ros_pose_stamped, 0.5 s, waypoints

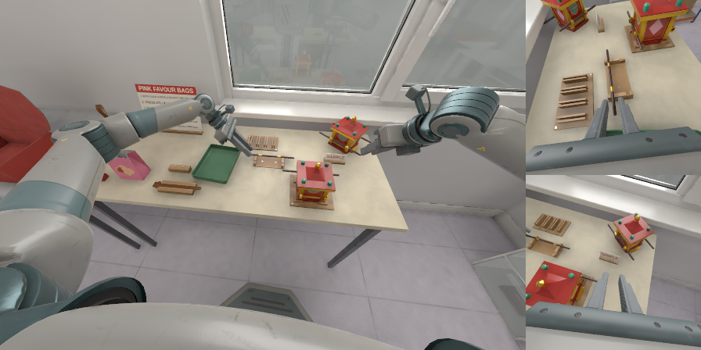R 604 -266 182, 53 12 -84, 21 -98 0, 25. L 692 160 41, 2 -61 -79, -100 -4 0, 24. Base. Camera 131 12 570, 63 10 -77, 15 -99 0
right_pose: {position: {x: 0.6040, y: -0.2661, z: 0.1816}, orientation: {x: -0.953, y: -0.100, z: -0.284, w: 0.031}}
right_gripper: {position: 0.0250}
left_pose: {position: {x: 0.6921, y: 0.1596, z: 0.0410}, orientation: {x: 0.682, y: -0.655, z: 0.233, w: 0.226}}
left_gripper: {position: 0.0237}
base: {forward: 0.0000, left: 0.0000, turn_left: 0.000}

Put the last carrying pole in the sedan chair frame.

right_pose: {position: {x: 0.6044, y: -0.2661, z: 0.1813}, orientation: {x: -0.953, y: -0.100, z: -0.283, w: 0.031}}
left_pose: {position: {x: 0.6919, y: 0.1541, z: 0.0212}, orientation: {x: 0.682, y: -0.655, z: 0.233, w: 0.226}}
base: {forward: 0.0000, left: 0.0001, turn_left: 0.000}
